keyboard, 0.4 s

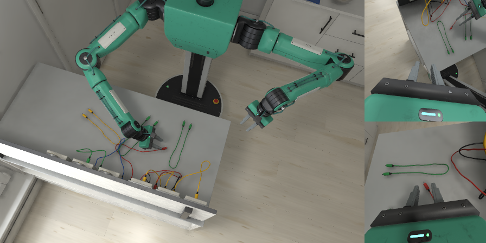R -39 1387 456, 64 77 -9, -15 1 -99, 33. L 352 1146 472, -35 92 -17, -61 -9 79, 31. Base. Camera 1468, 5 92 39, 100 -6 0

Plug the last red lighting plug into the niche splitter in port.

R> f11
